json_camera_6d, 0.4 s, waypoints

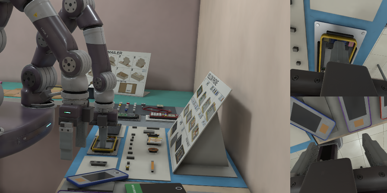R -185 136 1007, -5 98 19, -18 18 -97, 94. L -148 165 1362, -5 97 25, -100 -6 1, 0. Base. Camera 455, 5 -98 -19
{"right": {"position": [-0.185, 0.136, 1.007], "rotation": [0.982, 0.086, -0.168, -0.181, 0.178, -0.967], "gripper": 0.094}, "left": {"position": [-0.148, 0.165, 1.362], "rotation": [-0.021, 0.245, -0.969, -0.998, -0.056, 0.007], "gripper": 0.000}, "base": [0.000, 0.000, 0.000]}

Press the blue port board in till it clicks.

{"right": {"position": [-0.185, 0.136, 1.007], "rotation": [0.982, 0.085, -0.168, -0.181, 0.177, -0.968], "gripper": 0.094}, "left": {"position": [-0.147, 0.171, 1.365], "rotation": [-0.020, 0.188, -0.982, -0.998, -0.059, 0.009], "gripper": 0.000}, "base": [0.000, 0.000, 0.000]}
